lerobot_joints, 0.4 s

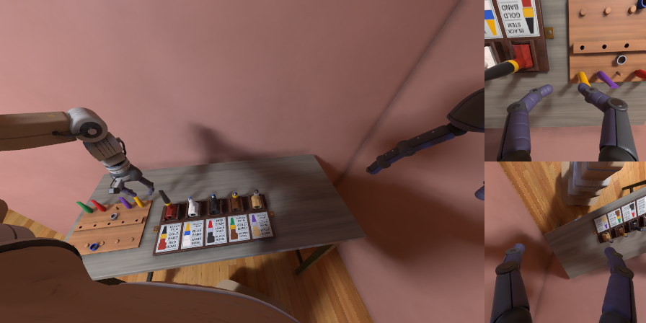R joints 151 18 -122 100 -72 55 74, 344 -192 448, 0 0 -100, 0 100 0, 126, tips 0 -74 146, 0 74 147. L joints 104 79 -124 101 -69 -1 49, 289 518 120, 0 -1 -100, -46 89 -1, 40, tips 0 29 146, 0 -28 146. Torso joints 638. Base. Head 20 45. Camera 91 30 650, 66 24 -71, 34 -94 0
{"right_j1.pos": 151.4, "right_j2.pos": 17.5, "right_j3.pos": -121.5, "right_j4.pos": 99.8, "right_j5.pos": -72.3, "right_j6.pos": 54.9, "right_j7.pos": 74.5, "right_grip.pos": 100, "right_thumb_x.pos": 0.0, "right_thumb_y.pos": -74.4, "right_thumb_z.pos": 146.1, "right_index_x.pos": 0.0, "right_index_y.pos": 73.7, "right_index_z.pos": 146.7, "left_j1.pos": 104.1, "left_j2.pos": 78.7, "left_j3.pos": -123.6, "left_j4.pos": 100.9, "left_j5.pos": -69.5, "left_j6.pos": -0.7, "left_j7.pos": 48.8, "left_grip.pos": 32, "left_thumb_x.pos": 0.0, "left_thumb_y.pos": 28.8, "left_thumb_z.pos": 146.0, "left_index_x.pos": 0.0, "left_index_y.pos": -28.1, "left_index_z.pos": 146.4, "t1.pos": 638.5, "forward.pos": 0.0, "left.pos": 0.0, "turn_left.pos": 0.0, "pan.pos": 20.0, "tilt.pos": 45.1}

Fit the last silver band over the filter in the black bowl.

{"right_j1.pos": 151.4, "right_j2.pos": 17.5, "right_j3.pos": -121.7, "right_j4.pos": 99.7, "right_j5.pos": -72.3, "right_j6.pos": 54.9, "right_j7.pos": 74.3, "right_grip.pos": 100, "right_thumb_x.pos": 0.0, "right_thumb_y.pos": -74.4, "right_thumb_z.pos": 146.1, "right_index_x.pos": 0.0, "right_index_y.pos": 73.6, "right_index_z.pos": 146.8, "left_j1.pos": 101.5, "left_j2.pos": 90.1, "left_j3.pos": -124.4, "left_j4.pos": 91.2, "left_j5.pos": -66.8, "left_j6.pos": -0.4, "left_j7.pos": 28.5, "left_grip.pos": 32, "left_thumb_x.pos": 0.0, "left_thumb_y.pos": 28.7, "left_thumb_z.pos": 145.9, "left_index_x.pos": 0.0, "left_index_y.pos": -29.0, "left_index_z.pos": 146.5, "t1.pos": 638.5, "forward.pos": 0.1, "left.pos": 0.0, "turn_left.pos": 0.0, "pan.pos": 20.0, "tilt.pos": 45.0}
